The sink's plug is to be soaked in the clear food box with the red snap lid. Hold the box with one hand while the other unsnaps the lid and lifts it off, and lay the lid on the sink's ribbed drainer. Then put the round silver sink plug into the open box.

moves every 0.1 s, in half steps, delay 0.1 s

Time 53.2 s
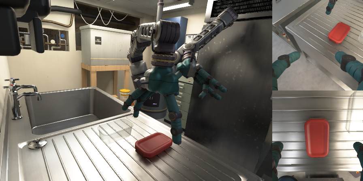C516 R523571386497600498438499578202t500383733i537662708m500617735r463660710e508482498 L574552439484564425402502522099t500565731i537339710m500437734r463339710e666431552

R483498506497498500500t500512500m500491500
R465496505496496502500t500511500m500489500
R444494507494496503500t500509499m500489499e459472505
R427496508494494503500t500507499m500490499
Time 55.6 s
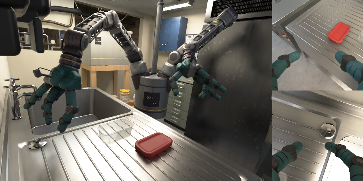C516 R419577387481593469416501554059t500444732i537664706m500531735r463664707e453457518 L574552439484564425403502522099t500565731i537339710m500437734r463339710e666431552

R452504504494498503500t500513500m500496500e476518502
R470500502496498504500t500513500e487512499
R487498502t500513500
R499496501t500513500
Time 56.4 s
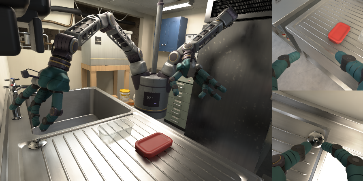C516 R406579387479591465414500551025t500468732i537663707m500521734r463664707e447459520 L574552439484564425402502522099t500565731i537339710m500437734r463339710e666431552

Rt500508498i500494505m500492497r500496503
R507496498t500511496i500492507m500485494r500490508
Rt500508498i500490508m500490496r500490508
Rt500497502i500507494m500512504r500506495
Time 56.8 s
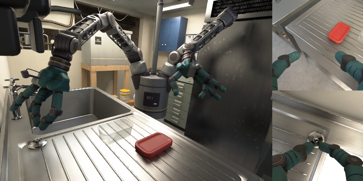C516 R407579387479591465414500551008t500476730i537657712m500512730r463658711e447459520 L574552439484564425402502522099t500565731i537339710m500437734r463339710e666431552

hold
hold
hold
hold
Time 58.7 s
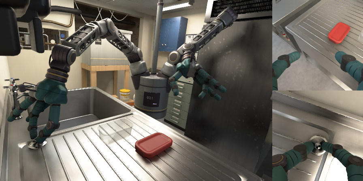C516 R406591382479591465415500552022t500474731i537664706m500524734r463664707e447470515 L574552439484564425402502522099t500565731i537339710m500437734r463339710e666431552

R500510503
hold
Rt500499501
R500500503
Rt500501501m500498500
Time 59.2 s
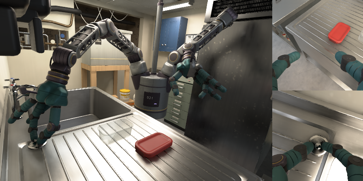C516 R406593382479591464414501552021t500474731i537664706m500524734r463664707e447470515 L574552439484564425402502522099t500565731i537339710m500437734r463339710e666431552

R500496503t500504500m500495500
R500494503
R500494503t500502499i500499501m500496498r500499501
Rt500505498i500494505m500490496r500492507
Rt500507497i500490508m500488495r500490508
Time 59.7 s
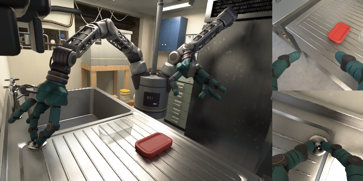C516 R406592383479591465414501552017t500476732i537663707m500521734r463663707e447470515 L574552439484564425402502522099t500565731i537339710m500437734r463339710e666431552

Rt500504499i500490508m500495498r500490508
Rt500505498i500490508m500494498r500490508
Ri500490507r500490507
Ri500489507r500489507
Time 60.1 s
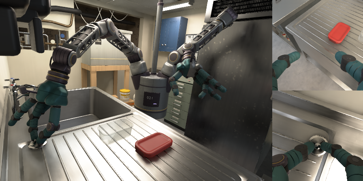C516 R406592382479591465414500552016t500476731i537651717m500521734r463651718e447470515 L574552439484564425402502522099t500565731i537339710m500437734r463339710e666431552

Ri500489507r500489507
Ri500489506r500489506
Ri500489506r500489506
R501494501i500489506r500489506
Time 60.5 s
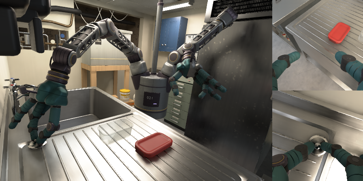C516 R406592382479591465414500552016t500477731i537637725m500521734r463636726e447470515 L574552439484564425402502522099t500565731i537339710m500437734r463339710e666431552

R504486504500498500500i500492504r500490505
R509474505500496500500i500492504
R514458505500494500500
R521446506500490500500
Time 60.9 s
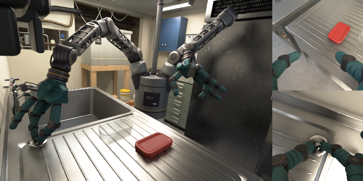C516 R407589383480591464413500550016t500477731i537626731m500521734r463625732e447468515 L574552439484564425402502522099t500565731i537339710m500437734r463339710e666431552

R534432510500486500500t500506498m500491497
R547424514501480499500t500507497m500490496
R561432519503472500500t500508497m500488496e488462530
R571452520503466500500t500510497m500486495
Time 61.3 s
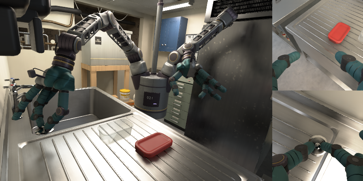C516 R415575385484591461408500539015t500477731i537625732m500521734r463625732e447458521 L574552439484564425402502522099t500565731i537339710m500437734r463339710e666431552

R576476522503464497500t500511496m500484494
R578490522503464497500
R577498523503464497500t500511496m500483494
R577498523501464496500
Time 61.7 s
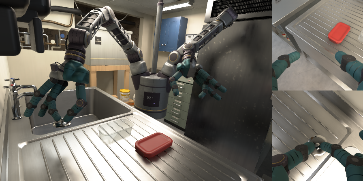C516 R432571389493591459401499513015t500477731i537625732m500520734r463625732e445449528 L574552439484564425402502522099t500565731i537339710m500437734r463339710e666431552

R576496522501464496500
R577498523503464497500
R578500522503466497500
R577498520503466497500
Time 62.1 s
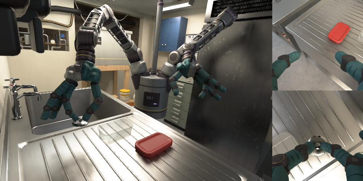C516 R448571394504591459401498486015t500477731i537625732m500520734r463625732e442446532 L574552439484564425402502522099t500565731i537339710m500437734r463339710e666431552

R577496520503464497500e476522499
R577498520503464497500e476526496
R576498522501464496500e481524493
R574498520501464496500
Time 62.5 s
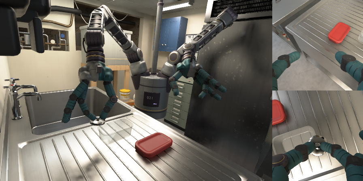C516 R465571398514591462408498461015t500477731i537625732m500520734r463625732e439447534 L574552439484564425402502522099t500565731i537339710m500437734r463339710e666431552

R570498519501468496500
R561498517503472497500
R546498513503478497500
R530498509501486499500
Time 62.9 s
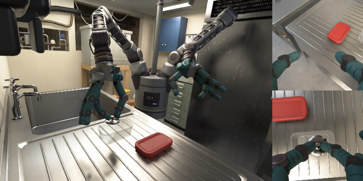C516 R479571402523591467419499441015t500477731i537624732m500520734r463625732e438449533 L574552439484564425402502522099t500565731i537339710m500437734r463339710e666431552

R514498505500494497500
hold
hold
Rt500508497i500499501m500489496r500498501
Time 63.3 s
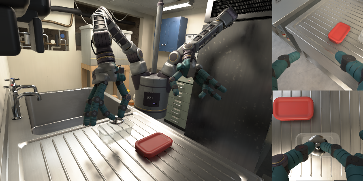C516 R482571403525591468422500438015t500477731i537624732m500520734r463625732e438450532 L574552439484564425402502522099t500565731i537339710m500437734r463339710e666431552

R501498501t500504499m500494498
R502508504500498500500
R503522506500496500500
R503540506t500506498m500493497r500501500
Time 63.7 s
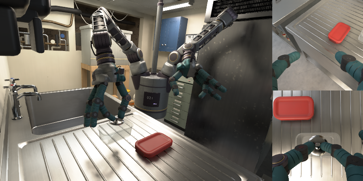C516 R483573403526591469422500437016t500477732i537624733m500521734r463623733e438451532 L574552439484564425402502522099t500565731i537339710m500437734r463339710e666431552

R502550504t500507497m500491496
R500552503t500508497i500501499m500489496
R499544501t500509496m500487495e494532483
R502532504t500510496m500485494e495526485
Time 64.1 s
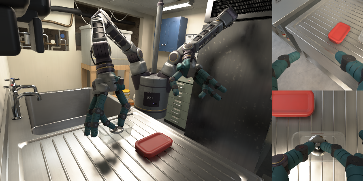C516 R483584403526591469423501436015t500477731i537624732m500521734r463625733e437456529 L574552439484564425402502522099t500565731i537339710m500437734r463339710e666431552

R500522506t500509497m500487496r500499500e498518487
R500516503t500510497m500485495e501514490
R500516503t500509497i500499501m500487495e501516490
R500508503t500505498i500498501m500493497r500499500e501514490
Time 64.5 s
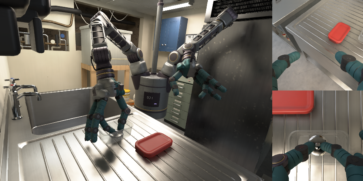C516 R483590403526591469423501436015t500478731i537625732m500521734r463624733e436459528 L574552439484564425402502522099t500565731i537339710m500437734r463339710e666431552

Ri500499501m500493498
Rt500504498r500501500
hold
Rt500503499m500494498
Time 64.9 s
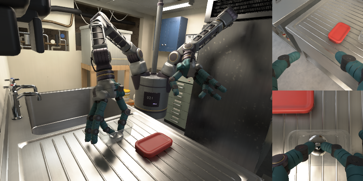C516 R483591403526591469423500436017t500477731i537624733m500522735r463623733e436459527 L574552439484564425402502522099t500565731i537339710m500437734r463339710e666431552

Rt500501500m500498500r500499500
Rt500499500m500501500r500498500
Rt500499500m500502500
Rt500498500m500502500
Rt500498500m500502500
Rt500497500m500503500
Rt500497500
Ri500517491r500517492
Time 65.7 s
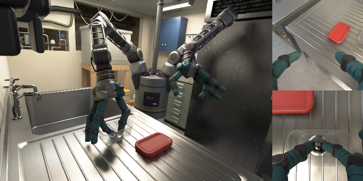C516 R483591403526591469423500436022t500474732i537624733m500525735r463622733e436459527 L574552439484564425402502522099t500565731i537339710m500437734r463339710e666431552

Rt500498500i500525486r500522488
Ri500530481r500527484
Ri500520486r500522485
R500494503i500512491r500516489
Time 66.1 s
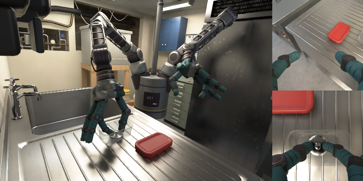C516 R483591403526591469423500436026t500472732i537647720m500526735r463644722e436459527 L574552439484564425402502522099t500565731i537339710m500437734r463339710e666431552

R500482503i500508494r500510492
R499468501i500506495r500507495
R500454500i500504497r500505496
R500442503i500502498
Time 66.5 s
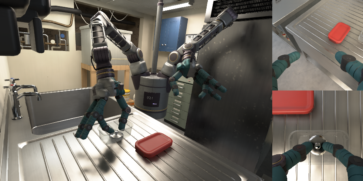C516 R483588403526591468423500436026t500471732i537662709m500526735r463661709e436458528 L574552439484564425402502522099t500565731i537339710m500437734r463339710e666431552

R500424508
R498412517500502500500r500503497
R489414541497508500500i500501499e496446548
R481424567497512500500
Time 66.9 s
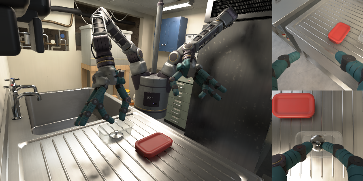C516 R482573405526591468422500437026t500471732i537663707m500526735r463661710e437449534 L574552439484564425402502522099t500565731i537339710m500437734r463339710e666431552

R476440587497516497500
R476450593497516497500
R476462590497514497500
R478466578499512499500
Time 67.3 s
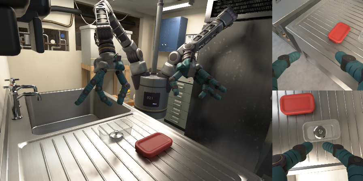C516 R478560421522589461415497447026t500471732i537664707m500526735r463661710e436432553 L574552439484564425402502522099t500565731i537339710m500437734r463339710e666431552

R483474559501510499500
R488482539503506497500
R493492519
hold
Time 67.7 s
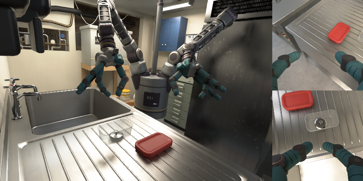C516 R474554433519588457411497454026t500471732i537664707m500526735r463661710e438422567 L574552439484564425402502522099t500565731i537339710m500437734r463339710e666431552

R501498501
hold
hold
R500496503
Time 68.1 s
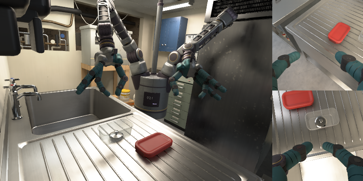C516 R473554434520588458411498454026t500471732i537664707m500526735r463661710e437422567 L574552439484564425402502522099t500565731i537339710m500437734r463339710e665431552

hold
hold
hold
hold
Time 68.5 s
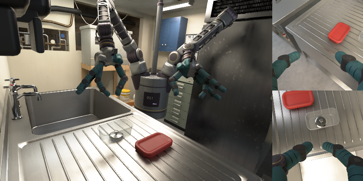C516 R473554434520589458411498454026t500471732i537664707m500526735r463661710e437423567 L574552439484564425402502522099t500565731i537339710m500437734r463339710e665431552

hold
hold
hold
hold
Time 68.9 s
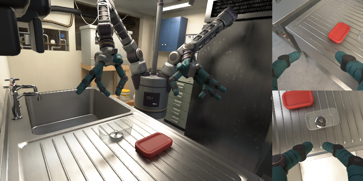C516 R473554434520589458411498453026t500471732i537664707m500526735r463661710e437423567 L574552439484564425402502522099t500565731i537339710m500437734r463339710e665431552

done
